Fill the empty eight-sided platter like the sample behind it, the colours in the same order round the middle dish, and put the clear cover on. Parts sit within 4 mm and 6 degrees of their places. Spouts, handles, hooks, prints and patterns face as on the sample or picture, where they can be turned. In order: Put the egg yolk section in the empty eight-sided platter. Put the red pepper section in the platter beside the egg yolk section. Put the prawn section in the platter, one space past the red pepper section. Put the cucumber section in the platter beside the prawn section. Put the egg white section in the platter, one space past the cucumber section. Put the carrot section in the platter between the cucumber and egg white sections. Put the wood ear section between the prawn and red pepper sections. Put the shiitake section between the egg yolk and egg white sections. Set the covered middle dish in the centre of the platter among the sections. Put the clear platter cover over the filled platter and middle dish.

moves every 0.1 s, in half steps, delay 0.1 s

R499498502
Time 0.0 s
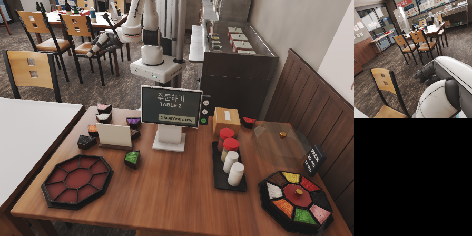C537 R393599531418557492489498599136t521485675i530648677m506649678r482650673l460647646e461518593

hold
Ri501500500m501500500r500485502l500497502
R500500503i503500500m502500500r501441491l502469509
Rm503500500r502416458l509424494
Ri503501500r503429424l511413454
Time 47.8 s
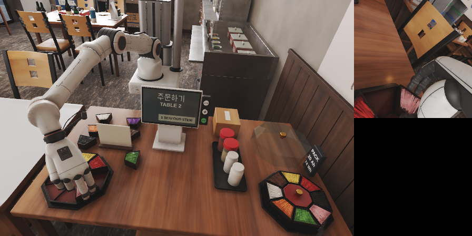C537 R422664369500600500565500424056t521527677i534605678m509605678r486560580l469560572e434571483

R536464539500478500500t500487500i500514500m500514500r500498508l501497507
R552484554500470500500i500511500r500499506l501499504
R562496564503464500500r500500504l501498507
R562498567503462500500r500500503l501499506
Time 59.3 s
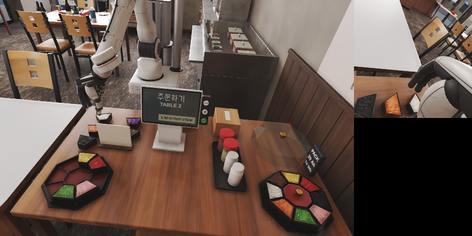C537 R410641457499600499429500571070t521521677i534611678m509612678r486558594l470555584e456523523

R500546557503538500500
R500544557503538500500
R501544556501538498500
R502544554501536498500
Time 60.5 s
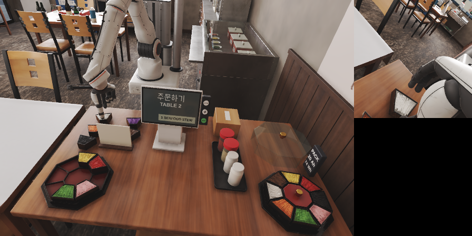C537 R410660479500600500476500597070t521521677i534611678m509612678r486558594l470555584e449526518

R500524500
R500532503
R500532503
R502526501
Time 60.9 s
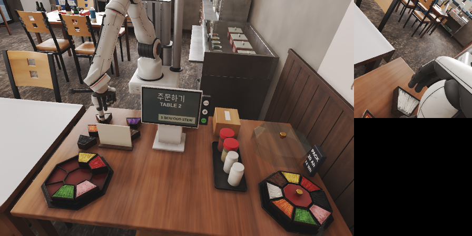C537 R410666479500600500477500597070t521521677i534611678m509612678r486558594l470555584e448529514

R500520500
R499512502
hold
R502500501
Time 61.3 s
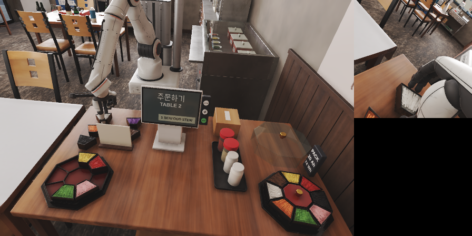C537 R410670479500600500477500597070t521521677i534611678m509612678r486558594l470555584e447530513

hold
hold
Rt500503500i500497500m500497500
Rt500509500i500491500m500491500
Rt500512500i500487500m500487500
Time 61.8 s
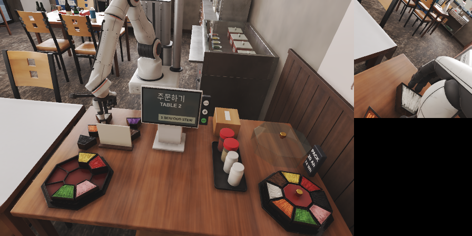C537 R410670479500600500476500597067t521522677i534610678m509611678r486558594l470555584e447530513

Rt500511500i500488500m500487500
Rt500504500i500499500m500494500
Rt500506499i499497499m500498499r500500499l500500499
Rt501514497i499495498m500496497r500500496l500501497
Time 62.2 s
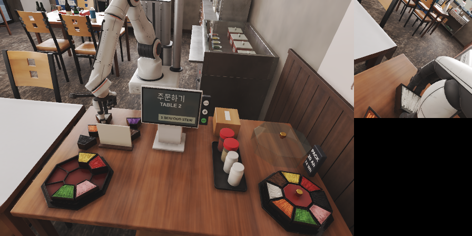C537 R410670479500600500476500597052t521527677i534602679m509601679r486558594l470555584e447530513

Rt501520496i499490498m500492497l501501496
Rm500492497r500500496l501501496
Rt501520496i499489498m500490497r500500496l501501496
Rr500500496
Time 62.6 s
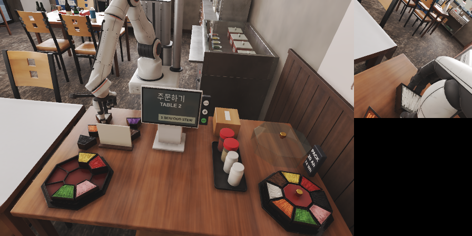C537 R410670479500600500476500597050t521530677i534601678m509602678r486558588l470557579e447530513

Rr499501496l500501497
Rt502520496r499501496l500501497
R499496502
R499488502r500501496l500501497
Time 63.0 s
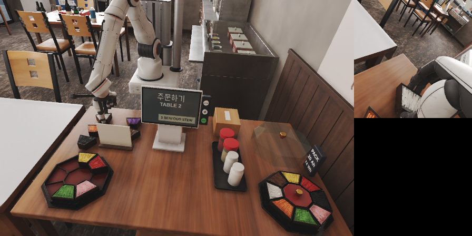C537 R410670479500600500476500597050t521530677i534601678m509602678r486558584l469558576e447530513

R500474500
R499450492500496500500
R496430479500492500500r500502498l500501498
R490424460500484500500
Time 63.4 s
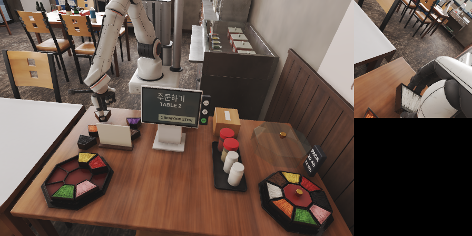C537 R410662478500600500474500597050t521530677i534601678m509602678r486559581l469559573e449528516

R486428439500476500500
R483438422500470500500
R480444413502468501500
R480452410500466503500
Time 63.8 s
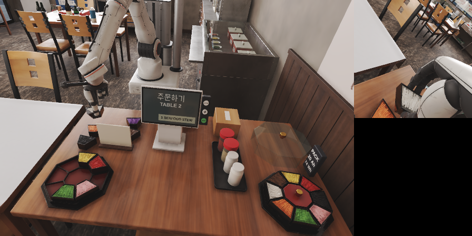C537 R407647464501600500457500590050t521530677i534601678m509602678r486561579l469560572e451526518

R478458409499464502500
R478474409497464500500
R479492404497464500500
R479508404499462502500
